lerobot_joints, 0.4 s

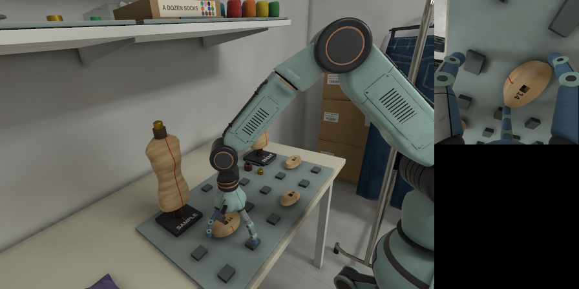R joints -40 25 105 -9 44 45, 341 311 46, -4 -1 -100, 100 3 -4, 142, tips 0 -80 147, 69 40 147, -69 40 147. Torso joints 156. Base. Camera -63 650 569, 72 -55 -41, -64 -76 -10
{"j1.pos": -40.3, "j2.pos": 25.3, "j3.pos": 104.5, "j4.pos": -9.2, "j5.pos": 43.8, "j6.pos": 44.7, "grip.pos": 100, "thumb_x.pos": 0.0, "thumb_y.pos": -79.7, "thumb_z.pos": 146.6, "index_x.pos": 68.7, "index_y.pos": 39.8, "index_z.pos": 146.6, "middle_x.pos": -68.7, "middle_y.pos": 39.5, "middle_z.pos": 146.8, "t1.pos": 155.7, "forward.pos": 0.0, "left.pos": 0.0, "turn_left.pos": 0.0}

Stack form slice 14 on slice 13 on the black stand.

{"j1.pos": -40.3, "j2.pos": 25.7, "j3.pos": 104.6, "j4.pos": -9.3, "j5.pos": 43.2, "j6.pos": 44.8, "grip.pos": 89, "thumb_x.pos": 0.0, "thumb_y.pos": -70.8, "thumb_z.pos": 147.6, "index_x.pos": 60.8, "index_y.pos": 35.0, "index_z.pos": 147.8, "middle_x.pos": -60.9, "middle_y.pos": 35.7, "middle_z.pos": 147.9, "t1.pos": 155.7, "forward.pos": -0.1, "left.pos": 0.2, "turn_left.pos": 0.0}
